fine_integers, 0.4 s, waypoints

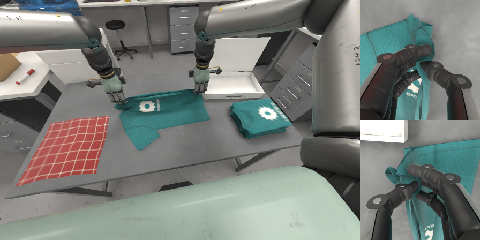R 599 -197 872, 0 -1 -100, -100 0 0, 2, tips 0 -11 144, 23 -8 142, 0 9 147, -23 -2 144. L 598 200 875, 0 0 -100, 100 -1 0, 1, tips 0 9 144, 23 7 141, 0 -10 148, -23 -2 146. Base. Head -10 55. Camera 127 -12 1318, 56 -10 -82, -17 -98 0
59923,-19683,87218,22171,-22126,115,247,0,-1120,14404,2303,-774,14247,0,898,14727,-2303,-202,14389,59767,20039,87525,22285,22142,-32,85,0,885,14353,2303,690,14094,0,-971,14839,-2303,-157,14577,0,0,0,-1745,9605

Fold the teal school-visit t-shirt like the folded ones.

62928,-19821,84926,22168,-22161,175,0,0,1078,13177,2303,-1170,14018,0,-750,14006,-2303,-766,14086,62816,20029,85156,22261,22154,30,0,0,-1225,13132,2303,718,14060,0,900,14018,-2303,895,14063,-1,9,-1,-1745,9606
